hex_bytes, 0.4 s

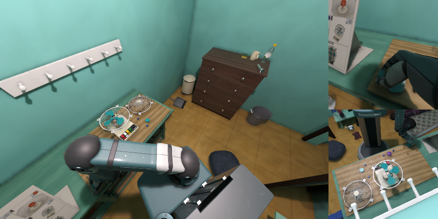R -451 848 75, -35 81 -46, -80 0 60, 11, tips 15 29 124, 15 67 125, 7 44 70. Base. Camera 1666, 0 77 64, 100 0 0

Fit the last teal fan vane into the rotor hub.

82B7F97B7800800800FFF800800800800800800800800800800800800
